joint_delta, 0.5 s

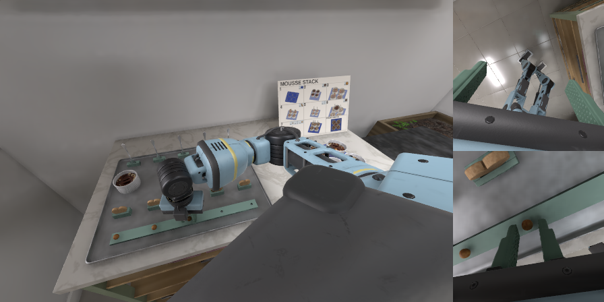R joints 87 32 -83 113 70 -93 117, 410 -110 32, 0 0 -100, -62 -78 0, 28. L joints 144 74 -86 129 121 -111 90, 303 332 335, -1 0 -100, 49 -87 -1, 110. Torso joints 455. Base. Head -39 42. Camera 149 -53 537, 57 -47 -67, -64 -77 0

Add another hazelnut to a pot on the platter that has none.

R494500496496491506497483
